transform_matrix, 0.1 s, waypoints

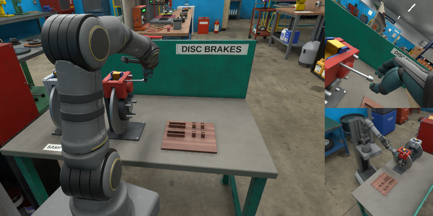R 542 106 1039, 18 26 -95, 96 14 23, 25, tips 12 20 104, 17 57 105, 3 58 105. Base. Camera -165 -263 1350, 79 34 -50, 38 -92 -3
matrix: -0.195 0.964 0.182 0.542 0.954 0.143 0.262 0.106 0.227 0.225 -0.948 1.039; gripper: 0.025; thumb: 0.012 0.020 0.104; index: 0.017 0.057 0.105; middle: 0.003 0.058 0.105
base: 0.000 0.000 0.000

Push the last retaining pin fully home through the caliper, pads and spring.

matrix: -0.194 0.964 0.181 0.541 0.952 0.140 0.274 0.113 0.238 0.225 -0.945 1.027; gripper: 0.016; thumb: 0.012 0.024 0.104; index: 0.017 0.054 0.105; middle: 0.003 0.052 0.105
base: 0.001 0.000 0.000
